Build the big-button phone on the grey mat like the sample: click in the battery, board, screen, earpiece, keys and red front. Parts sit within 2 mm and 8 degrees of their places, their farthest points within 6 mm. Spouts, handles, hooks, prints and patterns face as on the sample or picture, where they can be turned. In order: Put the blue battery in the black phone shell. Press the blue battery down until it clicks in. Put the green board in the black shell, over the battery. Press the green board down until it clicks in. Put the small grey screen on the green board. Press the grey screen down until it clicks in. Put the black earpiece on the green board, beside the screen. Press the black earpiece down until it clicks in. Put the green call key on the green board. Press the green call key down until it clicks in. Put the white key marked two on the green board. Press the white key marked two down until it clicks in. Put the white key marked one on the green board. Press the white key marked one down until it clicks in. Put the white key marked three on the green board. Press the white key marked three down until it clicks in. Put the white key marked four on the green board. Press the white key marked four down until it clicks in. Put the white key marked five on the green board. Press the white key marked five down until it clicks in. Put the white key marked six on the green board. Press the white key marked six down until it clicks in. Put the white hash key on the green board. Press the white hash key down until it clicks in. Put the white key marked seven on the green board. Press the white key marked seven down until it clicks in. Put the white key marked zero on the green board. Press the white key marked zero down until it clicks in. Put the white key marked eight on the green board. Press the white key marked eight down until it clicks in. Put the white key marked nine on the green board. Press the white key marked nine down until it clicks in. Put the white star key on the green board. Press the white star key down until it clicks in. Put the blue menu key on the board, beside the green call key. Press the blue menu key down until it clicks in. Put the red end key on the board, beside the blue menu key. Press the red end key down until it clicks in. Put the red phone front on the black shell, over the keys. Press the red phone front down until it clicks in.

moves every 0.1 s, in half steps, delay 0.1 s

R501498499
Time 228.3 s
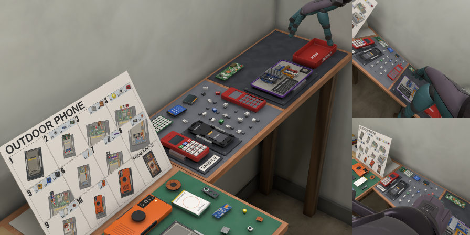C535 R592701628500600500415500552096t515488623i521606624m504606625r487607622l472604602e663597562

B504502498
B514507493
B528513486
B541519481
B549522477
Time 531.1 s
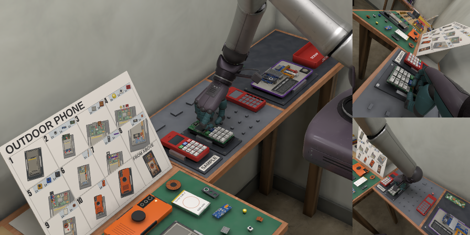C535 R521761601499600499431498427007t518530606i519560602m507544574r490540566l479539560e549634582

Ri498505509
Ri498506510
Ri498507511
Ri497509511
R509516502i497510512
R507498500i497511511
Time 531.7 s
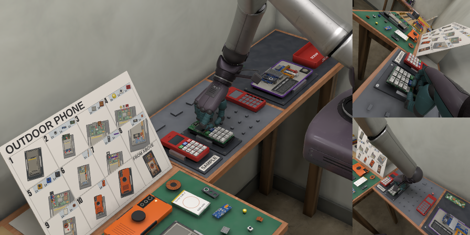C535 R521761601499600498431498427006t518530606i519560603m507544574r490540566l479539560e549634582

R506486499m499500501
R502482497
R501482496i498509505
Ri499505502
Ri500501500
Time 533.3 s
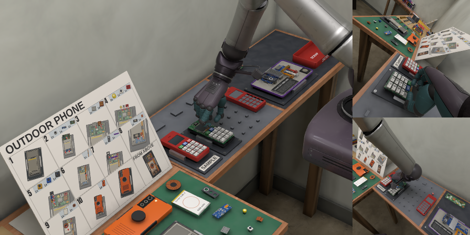C535 R520757598497600496434495425008t518530606i518564608m506543574r490540566l479539560e550631581

hold
hold
hold
R503500500
hold
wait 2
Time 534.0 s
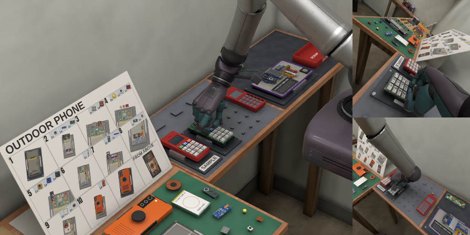C535 R519759596495600494435493424008t518530606i518564608m506543574r490540566l479539560e549633582

R503502500
hold
R503502500
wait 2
R502500501t499502500i500495500
hold
Rt500502500i501495500
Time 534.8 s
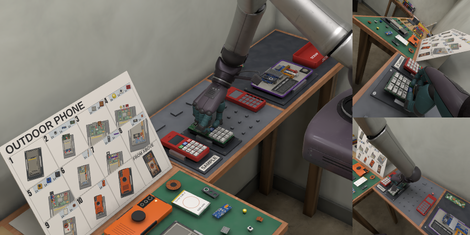C535 R519760596495600494435493424006t518531606i518562608m506543574r490540566l479539560e549634582

Rt500503500i501495500
Rt500503500i500495500
Rt500499499i500499499
Rt500502498i500497498m500500498r500501499l500500499
Ri501496497m501500497r500500497l501500497
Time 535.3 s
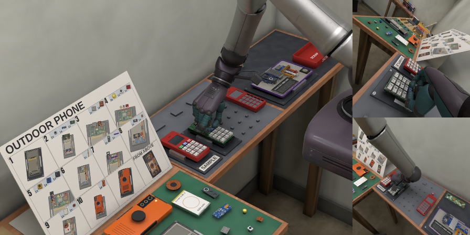C535 R519760596495600494435493424003t517532607i518558609m506543574r490540566l479539560e549634582

Rt501504499
Ri501495498m500500497r500500497
Rm500500497r500500497l501500497
Rm500500497
Rm500500497r500500497
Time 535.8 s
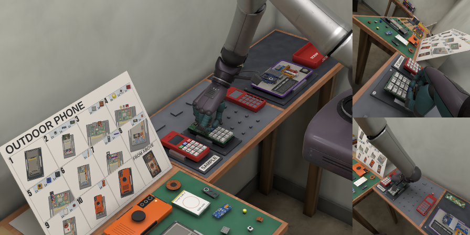C535 R519760596495600494435493424003t518533607i519558608m506544570r491540562l479539556e549634582

Rm500500497l500501498
R503498500
R503496500500504500500m500501498r499501499
hold
Rt500504498m500501498r499501499l500501499
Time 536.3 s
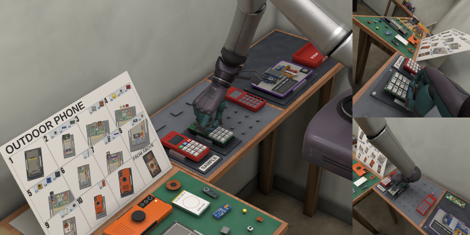C535 R519760596495600494434493425003t518533607i519558608m506544566r490540559l479540553e549633582

hold
hold
Rt500502499i500498499
Rt501500500i500499500m500500501l500499500
Rt500498500i500502500
Rt500495502i500504500
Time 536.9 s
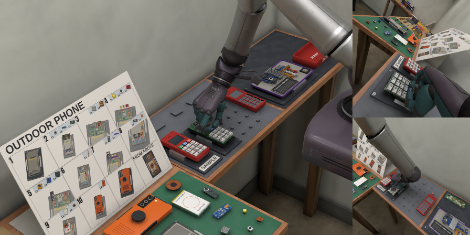C535 R519760596495600495434493426004t518533607i518558609m506545564r490541558l478541552e549633582

Rt500497500i500506500m500500501r500500501l501500501
Rt499500499i499504499m500499505r500500502
Rm500500506l501499505
Rm500500506r500499505
Rm500500504
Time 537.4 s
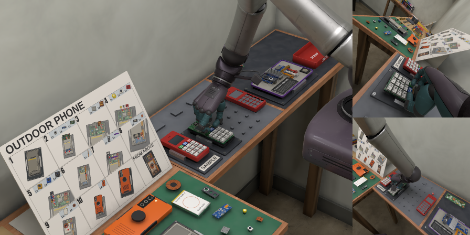C535 R519760596495600495434493426009t517530606i518564608m506544570r490541560l479539555e549633582

Ri500499500r500500504l500500502
Rm500500502r500500502l500500502
Rr500500502
Rm500500501
Rr500500501
hold
R503502500499498502500
R503502500499496502500
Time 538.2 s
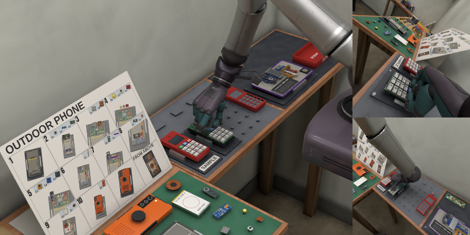C535 R519760596495600494434493426008t517531606i518563608m507544574r490540566l479539559e549633582

hold
hold
R501500498
hold
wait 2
Rt500505500i500495500
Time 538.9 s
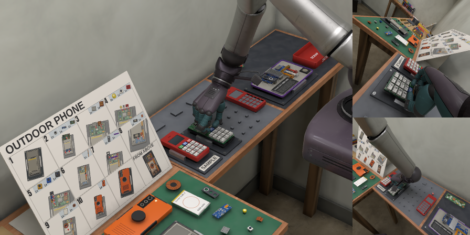C535 R519760596495600494435492424008t517531606i518563608m507544574r490540566l479539559e549634583

hold
Ri500495500
Rt500498500i500495500
Rt500500499i500498499
Rt501503498i501497498m500500497r500500498l500501498
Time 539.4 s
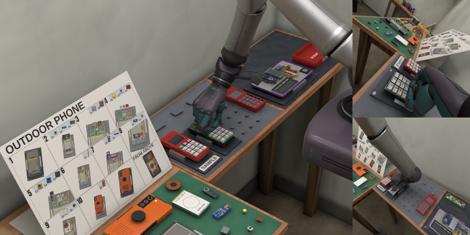C535 R519760596495600494435492425004t517532607i518558608m507544574r490540566l479539559e549634583

Rr500500497l501500497
Rt501505498i501496498m500500497l501500497
Rm500500497r500500497l501501498
Rm500500497r500500497l501500498
Rt500504498m500500497l500500498
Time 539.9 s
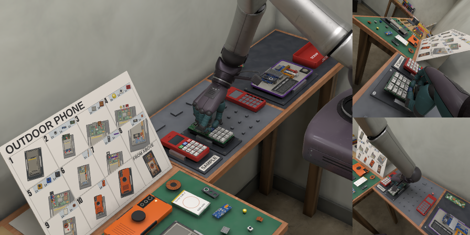C535 R519760596495600494435492425003t518533607i519559608m507544570r490540562l479540556e549634583

Rm500500497r500500497l500500498
hold
R503498500500504500500m500500497r500501498l500501498
R504496501500506500500
hold
Rr500501499l500501499
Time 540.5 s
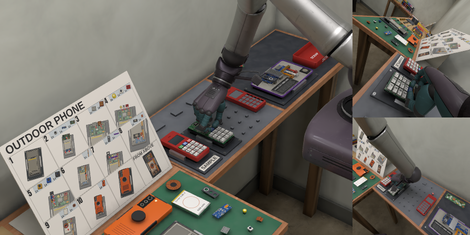C535 R519760596495600494433492426003t517533607i519559608m507544565r490541558l478541553e549633583

hold
hold
Rt500502499i500498499
Rt500499500i500499500l500499500
Rt500498500i500502500
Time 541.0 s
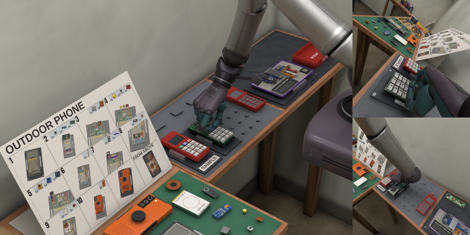C535 R520760596495600494433492426003t517533606i519559608m507544564r490541557l478541552e549633582

Rt500496500i500504500
Rt500498500
Rm500499504r500500502l501499504
Rm500500506r500499506l501499503
Rm500500506
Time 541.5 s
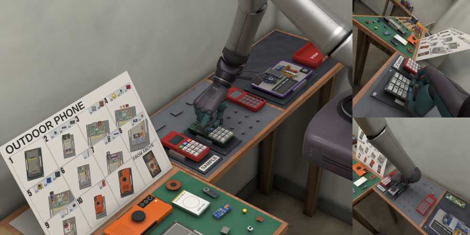C535 R520760597495600494433492426008t517530606i518563608m507544565r490541558l478540553e549633583

Rm500500506r500500504l500500502
Ri499500499r500500502
Rr500500502
Rr500500502l500500502
R502494501499500502500r500500502
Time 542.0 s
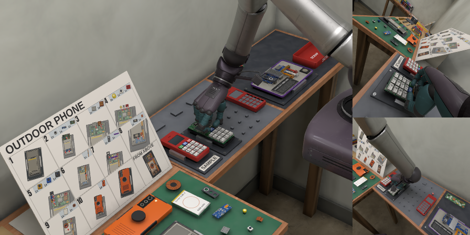C535 R520760597495600494433492426008t517530606i518563608m507543574r490540565l478540557e549633583

R502482501
R504472505492500507500l501500502
R507466510483500515500
R509468515480500520500
R509476515481500518500
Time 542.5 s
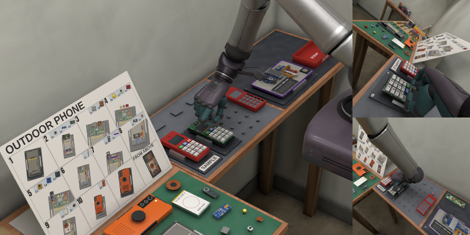C535 R520754598488598487434482427008t517530606i518563608m507543574r490540566l479539560e553632586

R508486509486500512500
R505492504
R502496501
hold
hold
Ri500501501
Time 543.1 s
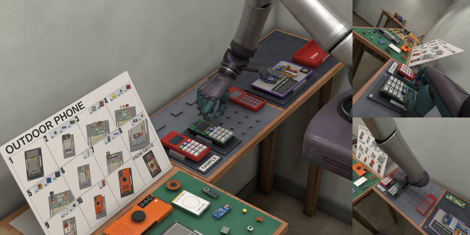C535 R520753599483597480435474429008t517530606i518563608m507543574r490540566l479539560e555633590

Rt512506502i499506504m499500506r500499501
Rt535522500i497531511m498510532r500498514l500499506
Rt545540489i504564500m496553551r496523546l496507528
Rt535552475i508569485m497597530r493575548l487540544
Rt508553467i509543483m500598495r492604513l478575524
Rt491539474i507515490l484571500
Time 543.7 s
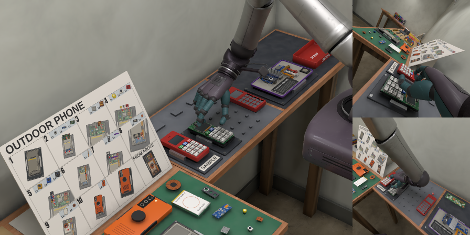C535 R520753599483597481435474429027t564566599i520624612m503592627r487562614l476547590e555634590

Rt487521485i503506495m502511492r500528486l493538488
Rt493504500i498493507m500492506r501503498l499512492
Rt497485510i491464523m499457520r501480513l500496503
Rt492470514i491430528m500415500r504430511l507464512
Rt480458508i495425516m502410464r506406477l516429495
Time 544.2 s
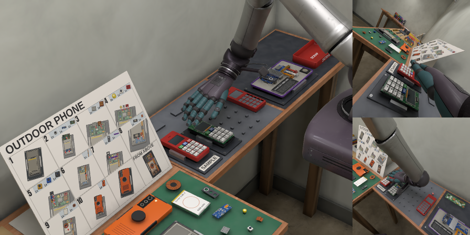C535 R520753599483597481435474429016t555600579i522629611m504634617r483634607l458616593e555633590

Rt469455496i500443501m502442453r506428451l517433466
Rt475468494i501472496m502482468r503471453l506461460
Rt487483497i500492498
Rt494496498i500498500m500499494r500500493l503500490
R501500498t498498499l501500495
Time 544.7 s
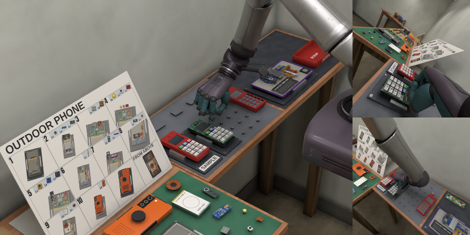C535 R520753599483597481435474429000t524546582i517550625m506544579r490540568l477539564e555633590

R501510498m500500496
R501520498t498499499
R503524500i500499500
R503524500t499500500
R503522500
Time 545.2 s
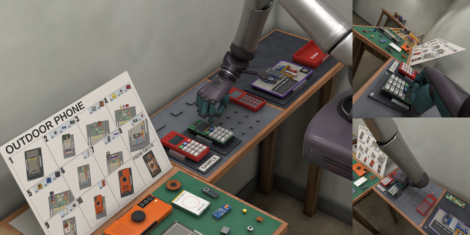C535 R520756599483596480435474429000t521545580i517548625m506544574r490540566l478538560e554636591

R503528500
R503528500
hold
R503526500i500501500
hold
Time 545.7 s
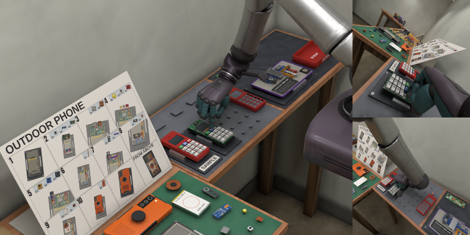C535 R520756599482596479435472429000t521544580i517547624m506544574r490540566l478538560e554637592

Ri500502501
R503522500
R503510500
R503498500
R501492498
R504486498505500496500
R504480498523500480500i499500500
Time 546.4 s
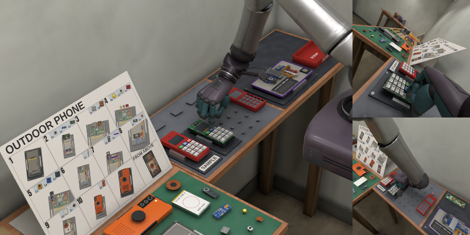C535 R520756599483596480435474429000t521544580i517548625m506544574r490540566l478538560e554636591

R504480501540500465500
R500484500536500470500
R500490500521500483500
hold
hold
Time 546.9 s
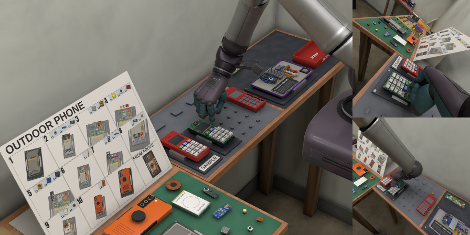C535 R521753599499600499433499426000t521544580i517548625m506544574r490540566l478538560e551628578

R503500500
R503500500500500500500
hold
R503500500
hold
R504500498
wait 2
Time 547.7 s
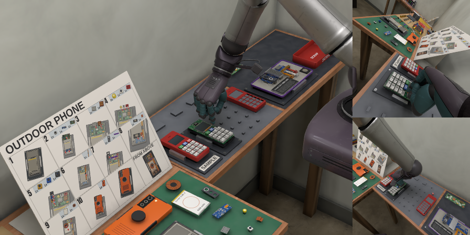C535 R521753600500600500433500426000t521544580i517548625m506544574r490540566l478538560e551628577

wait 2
Rt500500508i499508502
Rt498492529i498527504
Rt496468542i498546502l501500500
Rt495450534i499549497
Rt497456516i500535495
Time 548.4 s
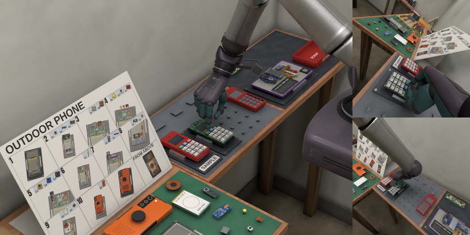C535 R521753600500600500433500426034t517517623i515588628m506544574r490540566l478539560e551628577

Rt498472501
Rt499488497
Rt499494498l501501500
hold
hold
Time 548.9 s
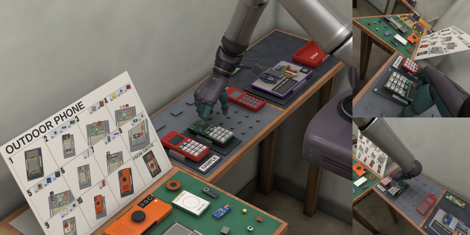C535 R521753600500600500433500426072t515488623i515605624m506544574r490540566l479539560e551628577

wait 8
R502490507500508500500t500512502i500494502
R503484515500518500500t500516500i500489502
R506488535500540500500t500516497i500488501
R509496555500564500500t500511492i500489497
R510504573500584500500t501512485i500490492
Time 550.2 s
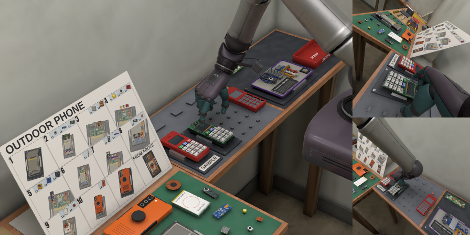C535 R522751605500600499419500442046t515506621i515591625m506544574r490540566l479539560e553626578

R512508583502596501500t501510486i501487482
R513510585502600501500t501512490i501489485
R514510587502602501500t501517496i501491491
R513510585500602500500t501514499i501490498
R513510585501602498500t501508500i501488500
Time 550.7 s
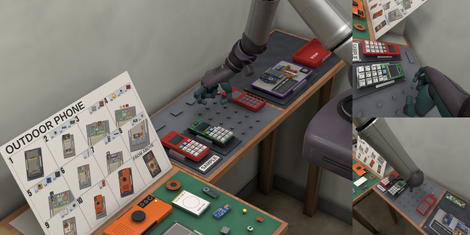C535 R523753621500600500400500505019t517525607i516575608m506544574r490540566l479539560e556625581

R511510584501602498500i502488500
R512510583501602498500i500495500
R511510584502602501500t500503500i500495500
R511510584502602501500t499496499i500497499l500500499
R508510582503600500500t500499498i501494498m500500497r500500497l500500497
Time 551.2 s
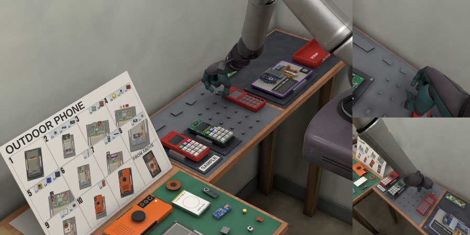C535 R526756642500600499438500578006t517531607i518561608m506544574r490540566l479539560e551628579

R509510577501594498500t500502500i500498500m500499500r501500500l500499500
R506510565501580498500t501503500m500500501r500500501l500500501
R505512552500566500500t501504501i500501501
R503520535503544500500t500501499i500499499m500501500l501500500
R503528520503526500500t500502500i500501500m500501500
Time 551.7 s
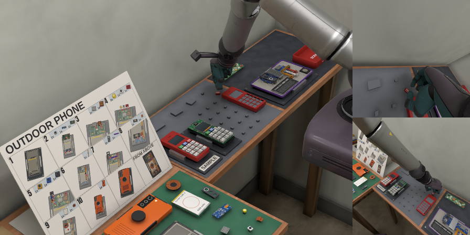C535 R528759656500600499491501600003t518533607i518560608m506543574r490540566l478539560e542638575

R501536508
R502536504500504500500i500501500m500500501
R502534501
R503530500
R501520498
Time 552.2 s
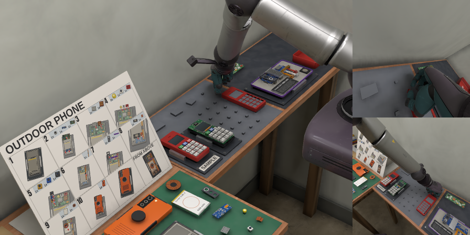C535 R528767657500600500496500600003t518534606i518560608m506544575r490540566l479539559e538646575

hold
hold
hold
hold
hold
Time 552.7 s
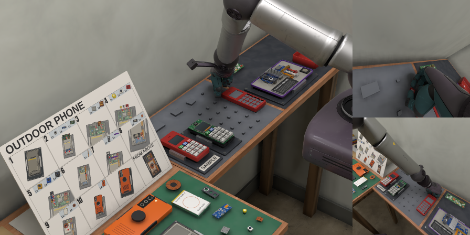C535 R527768657500600500496500600003t518534606i518560608m506544575r490540566l479539559e538647575

hold
R504498501500504500500t500504500i501495500
R507498500500506500500
Ri500495500
R504500501t500499499i500499499
